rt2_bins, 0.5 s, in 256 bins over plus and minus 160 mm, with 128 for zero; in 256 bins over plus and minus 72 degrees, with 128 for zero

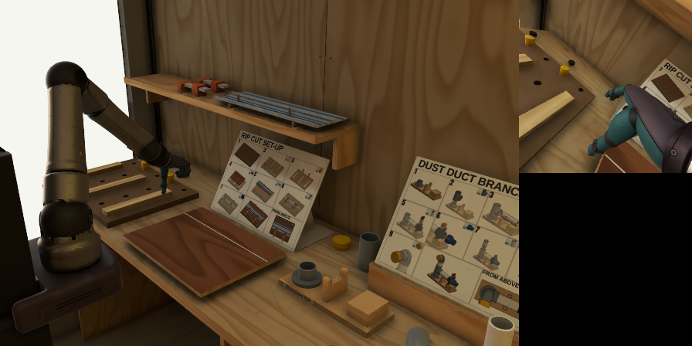R 551 312 123, 16 19 -97, 94 27 21, 96, tips 15 -12 123, 24 106 124, 7 106 125, -10 40 66, -21 39 60. Base. Camera -321 -1116 811, 61 70 -37, 75 -66 -1

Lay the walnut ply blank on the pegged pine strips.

0 124 40 120 122 140 112 1 128 128 128 128 128 128 128 128 128 128 128 128 128 128 128 128 128 128
